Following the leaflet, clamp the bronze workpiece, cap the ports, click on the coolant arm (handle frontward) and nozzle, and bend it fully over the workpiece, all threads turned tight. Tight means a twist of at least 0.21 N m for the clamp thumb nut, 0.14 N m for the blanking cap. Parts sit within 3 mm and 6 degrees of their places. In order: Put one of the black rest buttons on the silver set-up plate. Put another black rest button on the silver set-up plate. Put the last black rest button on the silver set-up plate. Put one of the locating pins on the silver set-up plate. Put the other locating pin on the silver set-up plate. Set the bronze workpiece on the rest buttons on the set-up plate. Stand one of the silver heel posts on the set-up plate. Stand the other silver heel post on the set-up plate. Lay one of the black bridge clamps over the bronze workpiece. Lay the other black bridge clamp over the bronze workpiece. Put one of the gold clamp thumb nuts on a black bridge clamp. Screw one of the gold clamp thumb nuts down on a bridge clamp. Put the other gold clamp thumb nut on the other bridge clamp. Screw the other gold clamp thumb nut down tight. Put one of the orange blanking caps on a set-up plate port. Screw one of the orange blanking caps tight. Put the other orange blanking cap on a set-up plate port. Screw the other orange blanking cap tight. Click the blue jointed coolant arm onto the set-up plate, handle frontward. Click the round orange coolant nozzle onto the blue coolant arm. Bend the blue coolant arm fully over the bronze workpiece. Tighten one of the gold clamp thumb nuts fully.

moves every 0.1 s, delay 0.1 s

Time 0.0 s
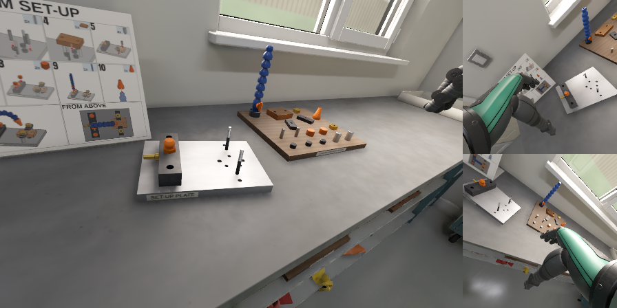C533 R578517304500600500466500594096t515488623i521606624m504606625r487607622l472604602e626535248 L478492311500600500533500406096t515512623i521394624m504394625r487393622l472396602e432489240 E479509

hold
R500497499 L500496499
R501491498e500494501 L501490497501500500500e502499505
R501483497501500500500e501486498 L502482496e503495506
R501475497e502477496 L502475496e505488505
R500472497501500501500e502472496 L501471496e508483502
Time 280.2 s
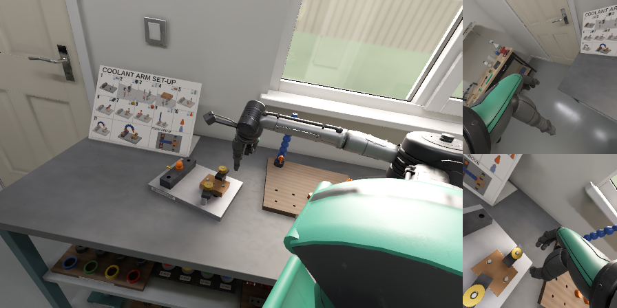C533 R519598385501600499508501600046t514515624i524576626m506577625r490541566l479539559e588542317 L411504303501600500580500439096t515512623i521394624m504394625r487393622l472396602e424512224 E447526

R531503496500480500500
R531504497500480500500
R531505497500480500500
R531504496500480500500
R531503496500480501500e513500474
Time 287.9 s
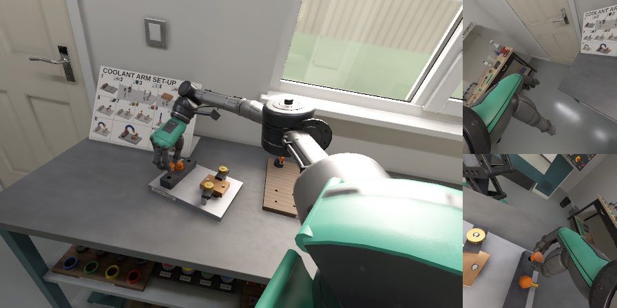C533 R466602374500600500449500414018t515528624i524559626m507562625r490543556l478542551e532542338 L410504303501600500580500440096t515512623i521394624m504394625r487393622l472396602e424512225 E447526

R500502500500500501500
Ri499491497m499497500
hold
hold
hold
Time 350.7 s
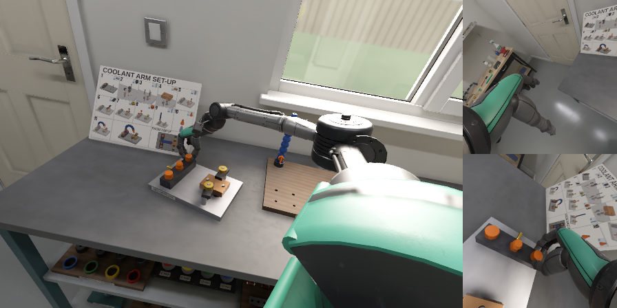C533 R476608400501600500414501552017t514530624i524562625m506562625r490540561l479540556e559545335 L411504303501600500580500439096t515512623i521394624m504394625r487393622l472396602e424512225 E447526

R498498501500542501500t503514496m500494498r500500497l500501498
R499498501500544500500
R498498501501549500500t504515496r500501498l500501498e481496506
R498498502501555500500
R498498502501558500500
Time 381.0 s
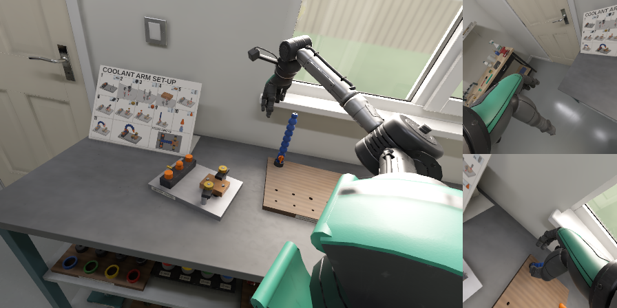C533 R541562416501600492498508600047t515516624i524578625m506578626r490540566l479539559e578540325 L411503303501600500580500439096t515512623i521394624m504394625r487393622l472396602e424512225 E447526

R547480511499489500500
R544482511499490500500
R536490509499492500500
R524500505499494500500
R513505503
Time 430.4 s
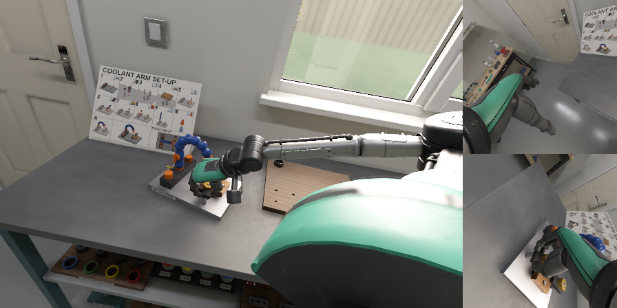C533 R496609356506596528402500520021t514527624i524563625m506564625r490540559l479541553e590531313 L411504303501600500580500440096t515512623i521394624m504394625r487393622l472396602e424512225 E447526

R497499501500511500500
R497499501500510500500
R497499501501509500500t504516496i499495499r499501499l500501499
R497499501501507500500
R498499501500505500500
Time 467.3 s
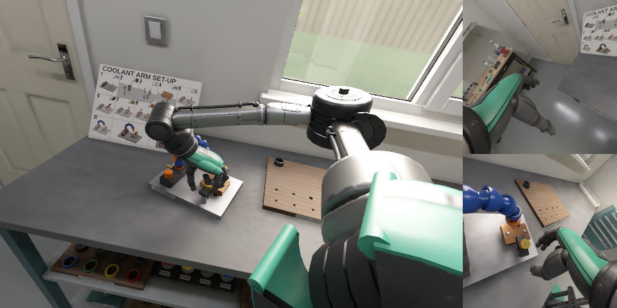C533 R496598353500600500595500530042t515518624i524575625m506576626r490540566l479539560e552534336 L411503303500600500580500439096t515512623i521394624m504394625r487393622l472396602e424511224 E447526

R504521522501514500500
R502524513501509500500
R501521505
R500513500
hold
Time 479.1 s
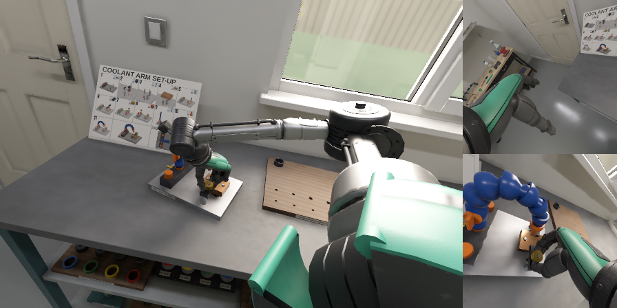C533 R497606362500600500572500569021t514527624i524563626m506563625r490540565l479539559e562538334 L411503303500600500580500439096t515512623i521394624m504394625r487393622l472396602e424511224 E447526

R500500500500534500500t503518495r500500497
R500499499500534500500t505518495m499490496r500500497l501501497
R500499499500529500500t506516495i498492497m499490496
R500499499500522500500t506515496r500500497
R500499499500513500500t506517495i497491497m499489496r500500497l500500498
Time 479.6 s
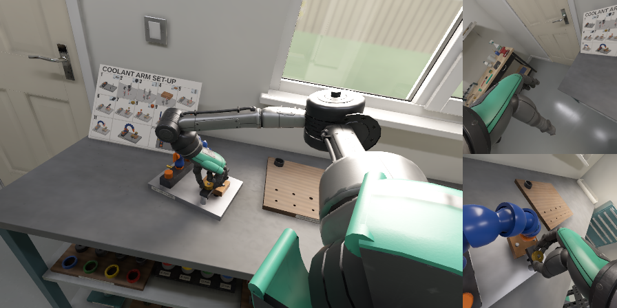C533 R498606362500600501598500522018t513529624i525560625m507564625r491540560l479540555e551535336 L411503303500600500580500439096t515512623i521394624m504394625r487393622l472396602e424511224 E447526

Rt506520494i497490497m499488495l500500498
R500499498t507522492i497489496m499487494r500501498l500500498
Rl500501498
Rt507522493
R500499498499498500500t503511497i499494498m499493497l500501500
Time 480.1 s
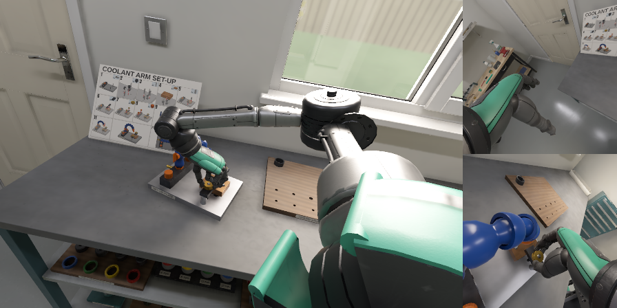C533 R498606362500600501599499514018t514529623i524560625m507564625r491541557l479540552e549536337 L411503303501600500580500439096t515512623i521394624m504394625r487393622l472396602e424511224 E447526

R500499498499496500500t499500500i500499500m500500501r500499500l500499501
R500499498500494500500t499499500i500501500m500501500l500499501
R500499499500492500500t499498500i500501500m500502500
R500500499500492500500t500498500i499502500m500502500
R500500499500492501500t500498500i499502500m500503500
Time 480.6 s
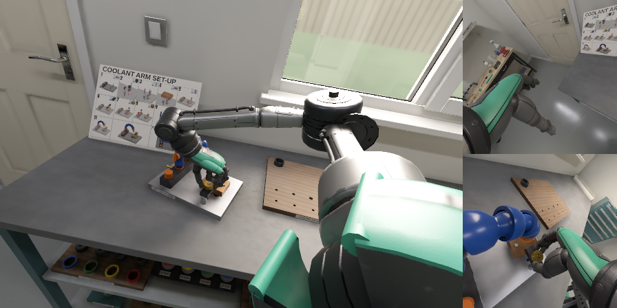C533 R498605362501600500597499523023t514526624i525563626m507566625r491540558l478540552e550536337 L411503303501600500580500439096t515512623i521394624m504394625r487393622l472396602e424511224 E447526

R500500499500489501500t500495500i499509499m500505500r500500502l500500502
R501499500500483500500t501496500i499510499r499501505
R501499500500475499500t501498501i500508500l501499505e513499497
R500499500500468500500i500502501r500499504l500500503
R500500500500466500500r500500502l500500503
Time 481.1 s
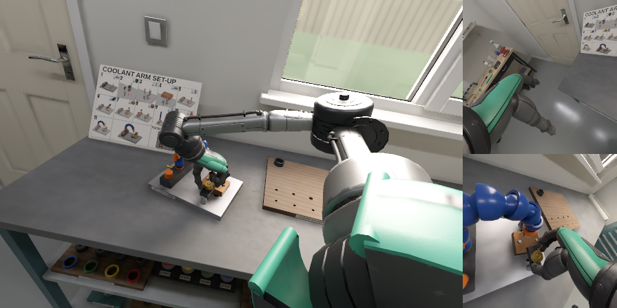C533 R498606362500600500586500550035t514522624i523573625m507571625r490540562l479539556e555536336 L411503303501600500580500439096t515512623i521394624m504394625r487393622l472396602e424511224 E447526

R501500500500471500500t501500500i500498500m499500500r500500502l500500502
R500500499501480500500r500500502
Rr500500502l501500502
R500500500500497500500r500500502
hold
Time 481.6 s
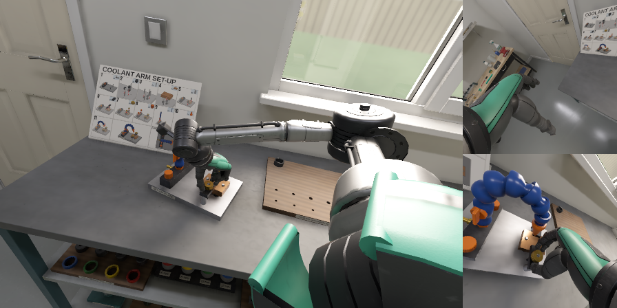C533 R497606362500600500563500578034t515522624i523571626m506571625r490540565l479539559e564539333 L411503303501600500580500439096t515512623i521394624m504394625r487393622l472396602e424511224 E447526

R500499500
hold
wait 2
Rt500505500i500495500m500495500
hold
R500500500500499500500t500505500i500495500m500495500
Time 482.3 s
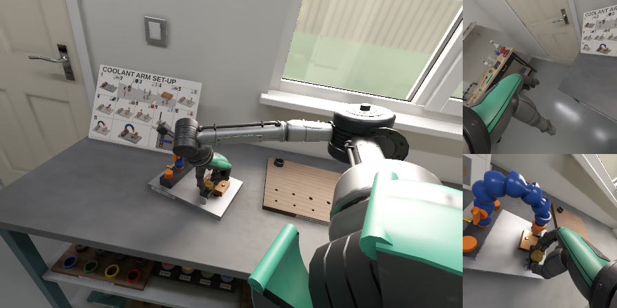C533 R498605362500600500562500578032t515523624i523571626m506570625r490540566l479539560e564539333 L411503303501600500580500440096t515512623i521394624m504394625r487393622l472396602e424511224 E447526

Rt500505500i500494500m500495500
Rt500505500i500495500m500495500
Rt500499500i500494500m500499500
R501499500500499500500t500507498i500496499m500496498
R500499500500500500500t502521493i499491496m500490495r500500498l500500498
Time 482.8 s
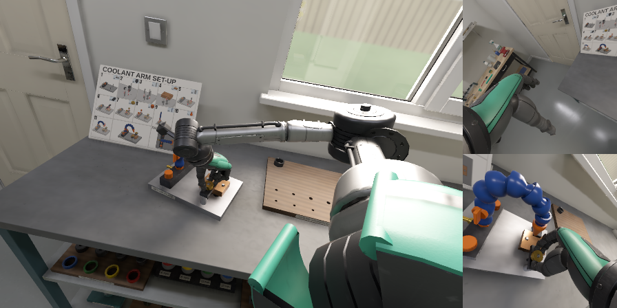C533 R497605362500600500562500579022t515527625i524564626m506565626r490540566l479539560e564539333 L411503303501600500580500440096t515512623i521394624m504394625r487393622l472396602e424511224 E447526

R500500499500505500500t503533487i498486494m500485493r500500497
R500499499501512500500t502527490i498489496m500488495l501500497
R500499500501519500500r500500497
R500499500500524500500t503526491i497489496m499487495r500500497l501500498
R501499500500526500500t505526490i497488496l500500498e480492506
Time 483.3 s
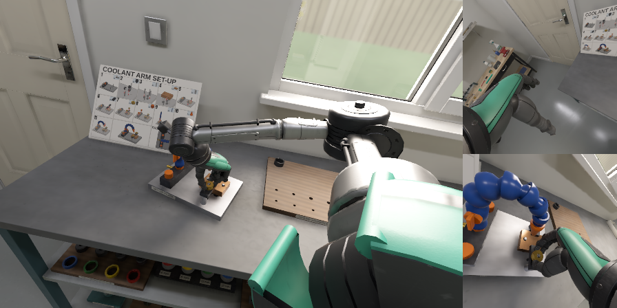C533 R498606362500600501572499569018t513530624i525562625m507564625r490540563l479539557e561538334 L411503303501600500580500440096t515512623i521394624m504394625r487393622l472396602e424511224 E447526

R501499500500526500500t508529488i497487495m499484493r500500497l500500498
R501499499500526500500t510533486i497485494m499483492l500500498
R501499499499526501500t512535484i497485494m499481491r500501497l500501498
R501499499500523501500l500501498
R501499499500518500500i496485494r500501498l500501498
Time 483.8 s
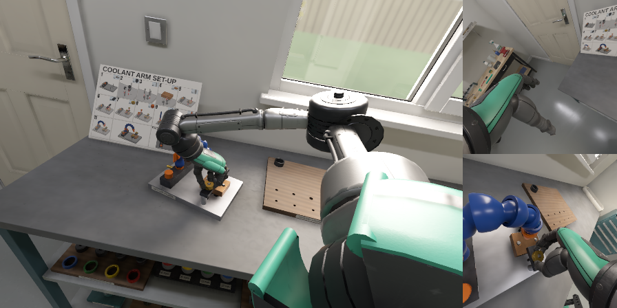C533 R498606362500600500595500531017t510531623i525561625m507564625r490540559l479540554e552536336 L411503303501600500580500440096t515512623i521394624m504394625r487393622l472396602e424511224 E447526

R501499499500510500500t514534484l500501498
Rr499501499
Rt516535484l500501499
R501499498500501500500
Rt517535484i496484494r500501499
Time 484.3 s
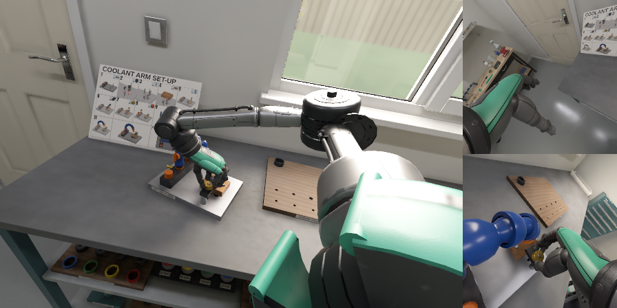C533 R498606363500600501599500515017t509531623i525561625m508564625r490541557l478541551e550536337 L411503303501600500580500439096t515512623i521394624m504394625r487393622l472396602e424511224 E447526

hold
R501499499500499500500t509519494i497492497m498490496
R501499499500496500500t499500500i499500500m500499500r500499501
R501499499500494500500t499499500i500501500m500501500
R501499499499493500500t500499500i500501500m501502500
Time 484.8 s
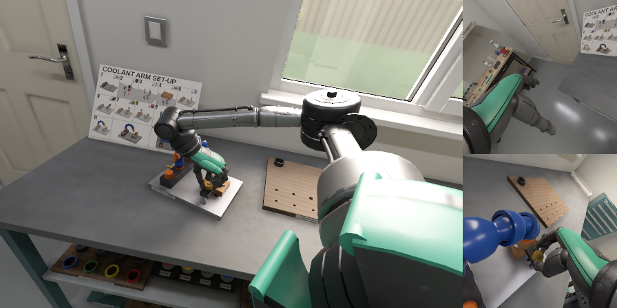C533 R498605362501600501599499517018t510530624i525561625m507564625r490542556l478542551e550536337 L411503303501600500580500439096t515512623i521394624m504394625r487393622l472396602e424511224 E447526

R500499499500493501500t500499500i500502500m500502500
R500500499500493501500t500499500i500502500m500503500
R500500500500490500500t502493500i500508500m500507500r500500502l500499503e504498499
R500499500500483500500t504494500i499509500m499505500r500499506
R500499500500475500500t504496500i498506500m499503500l501498506
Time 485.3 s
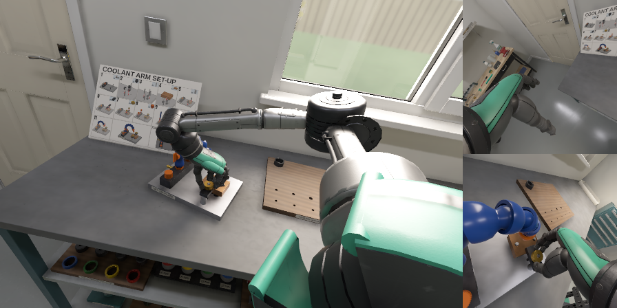C533 R498606362500600500595500530026t510526624i526566625m507569625r490541557l478542551e552536336 L411503303501600500580500439096t515512623i521394624m504394625r487393622l472396602e424511224 E447526

R501500499500468500500t503499500r500500503l500499503
R501499500500467499500i499499500r500500502l500500503
R500499500500471500500r500500502l500500502
R500500500501480500500
R500500499501490500500t501501500r500500502
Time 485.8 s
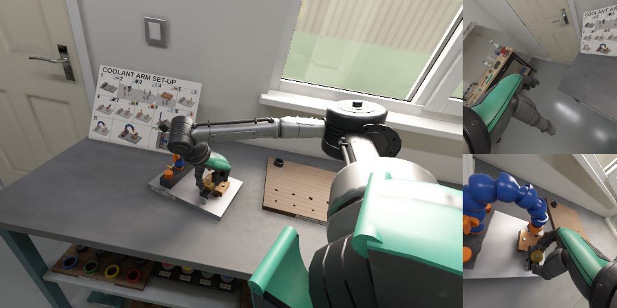C533 R498606362500600500569500572035t514522624i524571625m507572626r490540564l478540557e562538334 L411503303501600500580500439096t515512623i521394624m504394625r487393622l472396602e424511224 E447526

Rl500500501
hold
R500500500500500500500r500500501
Rl501499501
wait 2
Rt500504500i500495500m500494500
hold
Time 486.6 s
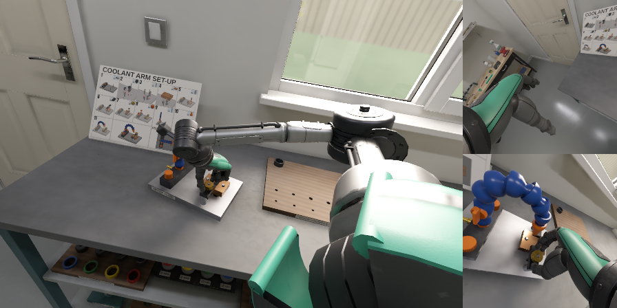C533 R498606362500600500562499578034t515522624i524571625m507572626r490540566l479539560e564539333 L411503303501600500580500440096t515512623i521394624m504394625r487393622l472396602e424511224 E447526

R500500500499499500500t500504500i500495500m500494500
Rt500503500i500495500m500494500
Rt500503500i500495500m500494500
Rt500499500i500495500m500494500
Rt500501500i500499500m500498499
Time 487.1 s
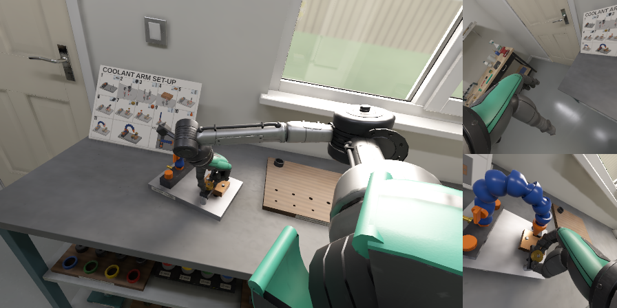C533 R497606362500600500561500579022t515526624i524564626m507563626r490540566l479539560e564539333 L411503303501600500580500440096t515512623i521394624m504394625r487393622l472396602e424511224 E447526

R500500500t501516496i499494498m499492496r500501498l500500499
R500500500500505500500t503531489i498487495m499486493r500500497l500500497
R500500500500512500500t505539483i497482493m499482491l501500497
R500499500500519500500m499482491r500500497e484491506
R500499500500524500500t506538483i497482493m499480490r500500497l501501497
R501499500500526500500
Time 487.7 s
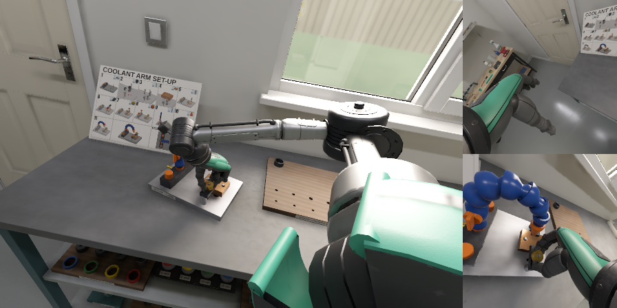C533 R498606362500600500572500569018t513528624i524561625m507563625r490540563l479539557e561538334 L411503303501600500580500440096t515512623i521394624m504394625r487393622l472396602e424511224 E447526

R501499499500526500500t507537483r500500497
R500499499500526500500t508531488i497489496m494482492r500500497l500500498
R500499499500526500500t510530489i497491497l500500498
R501499498500522500500t513533487i496489496m494479490r500501497l500500498
R501499497500517500500t513536484i497488495m497477488l500501498
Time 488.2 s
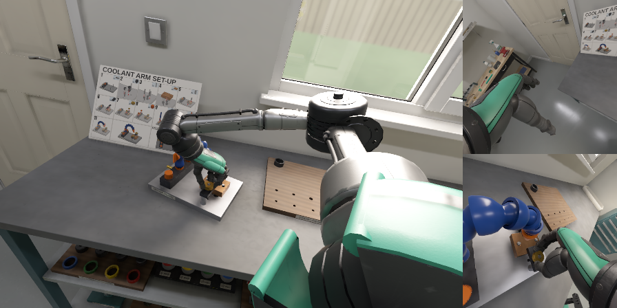C533 R498606363500600500595500530017t509529623i525558624m508564626r490540559l479540553e552536336 L411504303501600500580500440096t515512623i521394624m504394625r487393622l472396602e424511224 E447526

R501499497500510500500t514537483i497487495m497476488e494497501
R501499497i497487494m496475487r499501499
Rt515537482l500501499
hold
Rt516537482r500502499
